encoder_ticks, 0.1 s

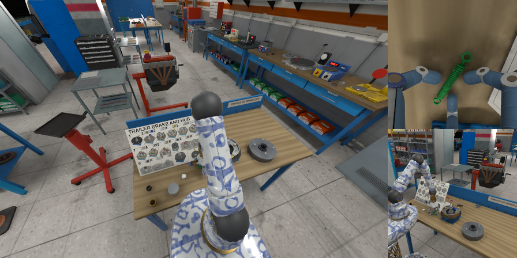R joints 0 40 -12 130 35 12 -20, 392 -62 824, 0 -1 -100, 92 -38 0, 37, tips 0 -27 133, 23 13 133, -23 13 133. Torso joints 589. Base. Head -18 46. Camera 17 126 1615, 66 -21 -72, -31 -95 0
2043,2504,1915,3528,2441,2190,1821,37,0,-27,133,23,13,133,-23,13,133,589,0,0,2048,1844,2569

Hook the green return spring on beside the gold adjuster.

2052,2516,1925,3523,2443,2183,1816,37,0,-27,133,23,14,133,-23,13,133,589,0,0,2048,1844,2569
